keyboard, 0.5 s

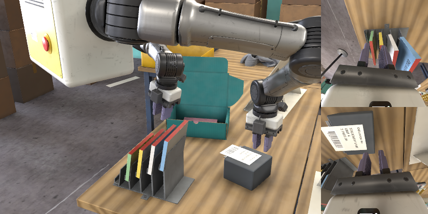R 292 543 944, 1 100 -1, 80 -1 -60, 22. L -11 477 1055, -15 98 15, 70 21 -68, 26. Base. Camera 1535, -1 40 92, 100 3 0

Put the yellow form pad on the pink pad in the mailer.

L> a23 f31 s73 k1 q16 l2
